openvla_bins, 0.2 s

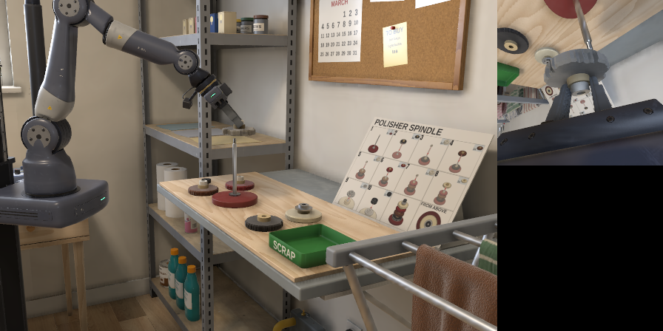R -29 -126 1461, 65 74 17, -2 -20 98, 32. Base. Camera 1277, 0 -98 -21

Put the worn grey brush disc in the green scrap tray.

141 136 98 128 142 131 55 128 128 128
